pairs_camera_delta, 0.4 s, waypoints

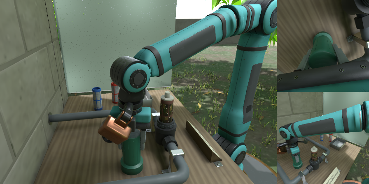R -21 161 564, 0 92 38, 100 3 -7, 56. Camera 452, 0 -92 -38

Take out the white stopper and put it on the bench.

position x=+0 y=-2 z=-1 rotation rx=+0.0 ry=-0.4 rz=+0.3 grip=+24
